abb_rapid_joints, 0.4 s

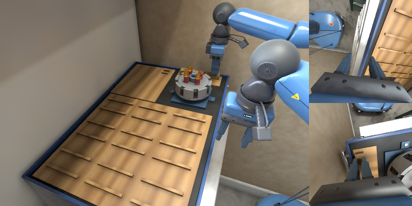R joints -6 29 73 0 -102 -6, 603 -164 43, 0 0 -100, -21 98 0, 13. L joints -4 -2 123 0 -113 -71, 426 189 81, 13 -1 -99, 96 25 13, 52. Torso joints 832. Base. Camera 384 557 476, 47 -61 -64, -82 -57 -6
T_ROB_R: MoveAbsJ [-5.5,28.7,73.3,0.3,-102.1,-6.3], vmax, fine, tool0;
T_ROB_R: g_MoveTo 12.8;
T_ROB_L: MoveAbsJ [-4.2,-2.0,122.6,0.2,-112.9,-71.2], vmax, fine, tool0;
T_ROB_L: g_MoveTo 51.5;
Set_torso [832.4];
Set_base [0.0,0.0,0.0];

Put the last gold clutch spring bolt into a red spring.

T_ROB_R: MoveAbsJ [-5.8,29.0,75.0,0.2,-104.1,-8.3], vmax, fine, tool0;
T_ROB_R: g_MoveTo 6.5;
